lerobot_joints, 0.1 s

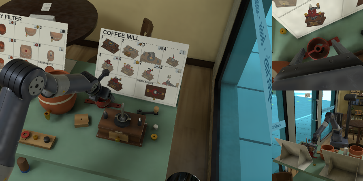R joints 35 49 76 11 24 164, 585 -346 54, 47 -24 -85, -46 -89 -1, 95. Torso joints 426. Base. Camera -310 -381 995, 70 -9 -71, -9 -100 4
{"j1.pos": 34.9, "j2.pos": 48.9, "j3.pos": 76.3, "j4.pos": 10.5, "j5.pos": 23.8, "j6.pos": 164.1, "grip.pos": 86, "t1.pos": 425.8, "forward.pos": 0.0, "left.pos": 0.0, "turn_left.pos": 0.0}

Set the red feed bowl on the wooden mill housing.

{"j1.pos": 34.9, "j2.pos": 50.0, "j3.pos": 76.6, "j4.pos": 11.2, "j5.pos": 22.3, "j6.pos": 163.4, "grip.pos": 86, "t1.pos": 425.9, "forward.pos": 0.0, "left.pos": 0.1, "turn_left.pos": 0.0}
